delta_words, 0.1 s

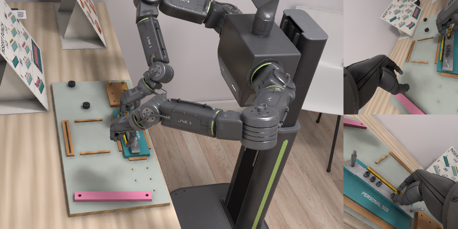R -1 1129 1381, -3 100 -1, -97 -3 -26, 2, tips 13 28 105, 14 50 106, 5 37 59, -8 34 53, -18 33 48. L -12 1035 1144, -1 100 0, 91 1 -42, 18, tips 12 -18 104, 13 -60 106, 6 -37 62, -9 -34 55, -18 -33 50. Base. Camera 1208, 8 62 78, 99 -14 0

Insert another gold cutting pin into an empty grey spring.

R left 1 down 3 close 2t501504499i500496499m500500500r500499501l500500499 L open 1t500500500i500500500m500500500l501500500
